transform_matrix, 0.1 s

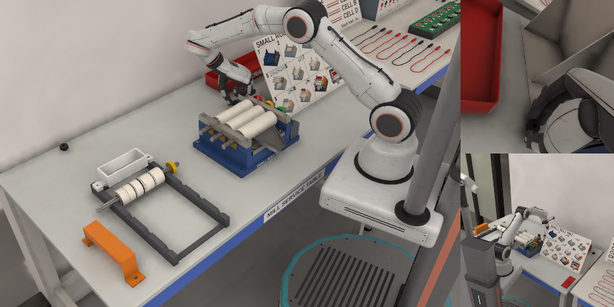R 658 -160 824, 1 0 -100, -70 -71 -1, 20, tips 22 47 176, 33 88 177, 9 88 178, -14 57 92, -30 56 83. Base. Camera -81 1126 1762, 40 -67 -63, -86 -51 0
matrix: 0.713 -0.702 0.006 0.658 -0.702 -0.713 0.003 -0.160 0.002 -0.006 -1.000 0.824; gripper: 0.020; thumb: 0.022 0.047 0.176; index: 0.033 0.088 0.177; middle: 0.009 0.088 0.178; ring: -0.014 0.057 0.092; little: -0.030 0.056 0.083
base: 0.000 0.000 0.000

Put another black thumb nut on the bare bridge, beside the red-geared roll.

matrix: 0.713 -0.702 0.005 0.659 -0.702 -0.713 0.004 -0.160 0.001 -0.006 -1.000 0.833; gripper: 0.003; thumb: 0.024 0.068 0.169; index: 0.032 0.079 0.174; middle: 0.008 0.078 0.173; ring: -0.014 0.057 0.088; little: -0.029 0.056 0.080
